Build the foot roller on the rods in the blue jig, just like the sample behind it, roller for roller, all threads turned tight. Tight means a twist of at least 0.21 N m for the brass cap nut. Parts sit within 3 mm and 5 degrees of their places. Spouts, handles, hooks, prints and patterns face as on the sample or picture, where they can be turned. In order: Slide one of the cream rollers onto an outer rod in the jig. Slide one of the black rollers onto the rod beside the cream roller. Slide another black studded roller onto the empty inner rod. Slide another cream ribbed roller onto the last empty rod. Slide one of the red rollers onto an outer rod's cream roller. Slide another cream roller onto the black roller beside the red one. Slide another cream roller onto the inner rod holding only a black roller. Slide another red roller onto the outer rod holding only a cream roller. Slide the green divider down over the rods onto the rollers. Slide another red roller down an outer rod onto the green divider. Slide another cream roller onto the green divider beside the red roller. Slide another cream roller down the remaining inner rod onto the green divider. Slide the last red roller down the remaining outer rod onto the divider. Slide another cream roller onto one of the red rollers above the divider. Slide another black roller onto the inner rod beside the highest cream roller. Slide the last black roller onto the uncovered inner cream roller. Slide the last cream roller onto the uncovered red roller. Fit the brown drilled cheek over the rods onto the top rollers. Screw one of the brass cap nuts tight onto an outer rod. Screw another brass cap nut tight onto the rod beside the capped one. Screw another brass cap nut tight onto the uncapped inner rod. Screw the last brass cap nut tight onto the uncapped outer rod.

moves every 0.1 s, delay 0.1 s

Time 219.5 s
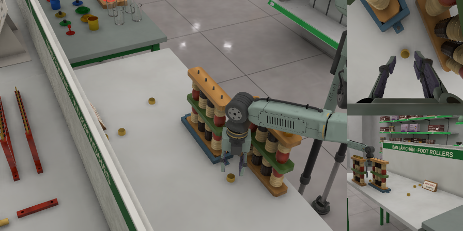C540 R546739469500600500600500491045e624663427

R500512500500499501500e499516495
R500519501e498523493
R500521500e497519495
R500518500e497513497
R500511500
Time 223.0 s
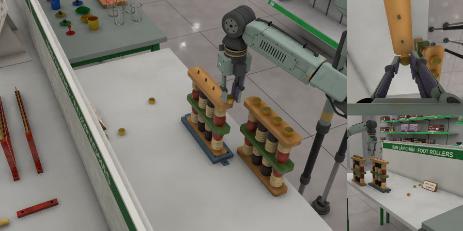C540 R540683493500600500595500533026e611648440

R489502517500497501500
R493502510500498501500
R496501505
hold
hold
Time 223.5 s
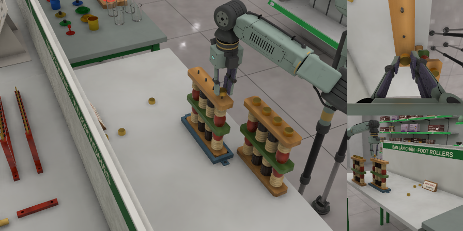C540 R536683501499600500593501537026e605646446

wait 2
R500500500500499499500
R500501500501494499500
R500502500501490500500e499503498
R500503499500488500500e496508496
R500504500500488500500
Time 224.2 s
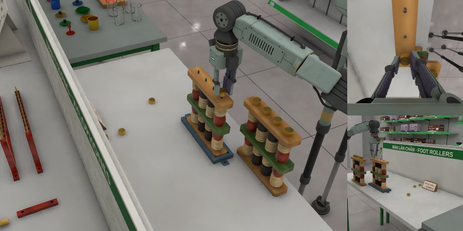C540 R536684500500600501590500544026e604647446

R500505500500492500500
R500505500
R500505500
R500506500
R500505500
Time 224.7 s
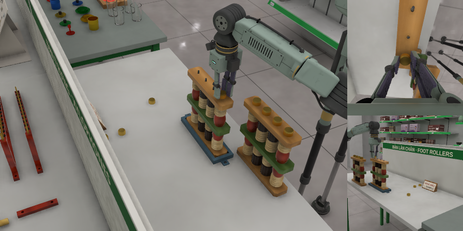C540 R536686500500600500584500554026e604648445

R500505499
hold
R500499500
hold
hold
